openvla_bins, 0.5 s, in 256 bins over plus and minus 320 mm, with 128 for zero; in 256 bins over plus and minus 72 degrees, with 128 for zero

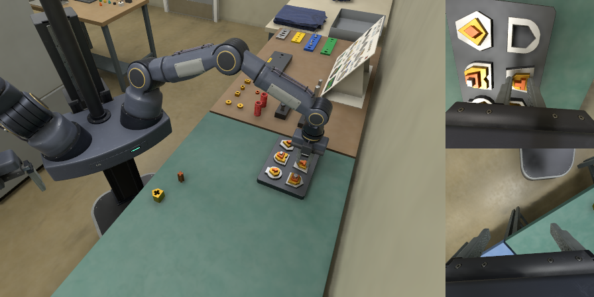R -506 117 675, 1 69 73, 83 -40 38, 110. L 289 44 995, 0 69 72, 90 32 -31, 26. Base. Camera 807, -1 -69 -72

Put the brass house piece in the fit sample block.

128 128 128 128 128 128 255 119 123 119 128 134 133 107 128 128 128
